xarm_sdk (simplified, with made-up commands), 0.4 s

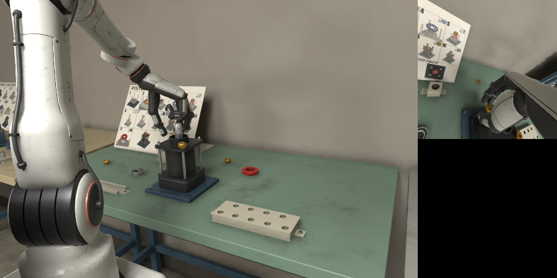R 592 172 172, 0 0 -100, 81 -59 1, 27, tips 24 46 176, 34 90 178, 10 99 180, -14 57 94, -31 55 84. Base. Camera -225 -462 432, 82 49 -28, 50 -86 -5
arm.set_servo_cartesian([591.8, 172.0, 172.3, 179.7, 0.0, 53.9])
arm.set_gripper_position(171)
arm.move_thumb(24.2, 46.0, 176.1)
arm.move_index(33.9, 90.4, 177.5)
arm.move_middle(10.1, 99.1, 180.0)
arm.move_ring(-13.7, 57.2, 93.8)
arm.move_little(-30.5, 55.5, 84.3)
base.move(0.0, 0.0, 0.0)

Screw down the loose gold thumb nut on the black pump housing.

arm.set_servo_cartesian([575.3, 147.2, 170.5, 180.2, 0.2, 53.7])
arm.set_gripper_position(155)
arm.move_thumb(21.1, 42.1, 176.9)
arm.move_index(34.0, 90.0, 177.6)
arm.move_middle(8.6, 85.4, 176.1)
arm.move_ring(-13.8, 57.4, 93.2)
arm.move_little(-30.1, 55.6, 84.1)
base.move(-0.1, 0.1, 0.0)
